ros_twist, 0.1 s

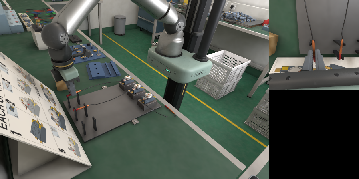R 646 86 86, -9 -1 -100, -8 100 0, 6. Base. Camera 772 632 503, -50 -63 -60, -82 57 8

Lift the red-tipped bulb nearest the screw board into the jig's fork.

twist: {linear: {x: 0.016, y: -0.015, z: -0.037}, angular: {x: 0.00, y: 0.00, z: -0.22}}
gripper: {position: 0.007}
cmd_vel: {linear: {x: 0.000, y: 0.000}, angular: {z: 0.00}}
